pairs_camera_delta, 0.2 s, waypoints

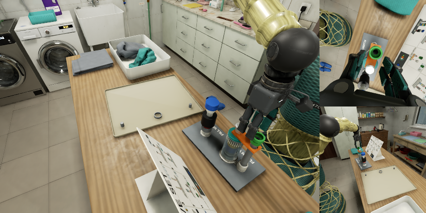R 276 58 507, 3 74 67, -87 35 -35, 50. Camera 612, -3 -74 -67

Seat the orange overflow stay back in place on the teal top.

position x=+4 y=-26 z=-18 rotation rx=+0.3 ry=-0.3 rz=+0.1 grip=+40
